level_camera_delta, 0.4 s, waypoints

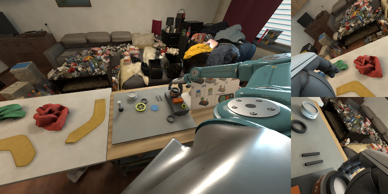R 225 491 561, 1 100 -1, -68 1 73, 79, tips 15 0 124, 21 94 126, 4 94 125. L -457 69 55, 0 100 0, 67 0 -75, 96, tips 15 12 123, 21 -106 124, 4 -106 125. Head -42 45. Camera 595, 0 70 71, 100 0 0

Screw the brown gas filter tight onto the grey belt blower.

R499500499500460501490t500508500i500494500m500493500 L501500500 E500500
